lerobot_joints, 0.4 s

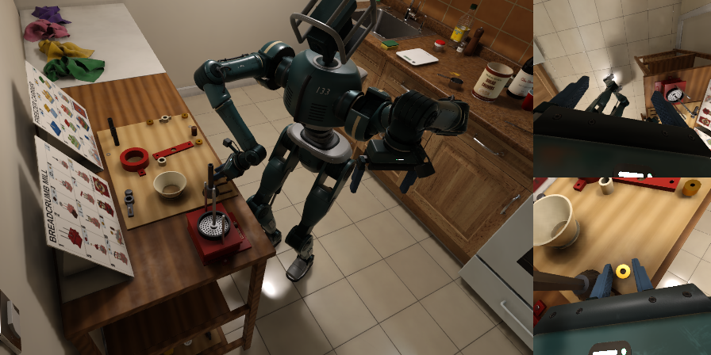R joints 102 4 -131 105 -101 92 166, 416 -141 37, 30 -64 -71, -91 -42 -1, 34. L joints 150 49 -130 65 -62 114 -125, 438 432 433, 0 1 -100, 72 -69 0, 110. Torso joints 408. Base. Camera 1060 567 989, -57 -42 -71, -67 74 10
{"right_j1.pos": 101.7, "right_j2.pos": 4.0, "right_j3.pos": -130.9, "right_j4.pos": 105.1, "right_j5.pos": -101.2, "right_j6.pos": 91.5, "right_j7.pos": 165.9, "right_grip.pos": 31, "left_j1.pos": 150.0, "left_j2.pos": 49.4, "left_j3.pos": -129.8, "left_j4.pos": 65.4, "left_j5.pos": -61.9, "left_j6.pos": 113.8, "left_j7.pos": -125.2, "left_grip.pos": 100, "t1.pos": 407.5, "forward.pos": 0.0, "left.pos": 0.0, "turn_left.pos": 0.0}

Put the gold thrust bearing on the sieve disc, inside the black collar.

{"right_j1.pos": 99.4, "right_j2.pos": 4.3, "right_j3.pos": -130.3, "right_j4.pos": 103.9, "right_j5.pos": -102.9, "right_j6.pos": 92.6, "right_j7.pos": 165.6, "right_grip.pos": 31, "left_j1.pos": 150.0, "left_j2.pos": 49.3, "left_j3.pos": -129.8, "left_j4.pos": 65.2, "left_j5.pos": -61.9, "left_j6.pos": 113.8, "left_j7.pos": -125.2, "left_grip.pos": 100, "t1.pos": 407.1, "forward.pos": -0.1, "left.pos": 0.0, "turn_left.pos": 0.0}
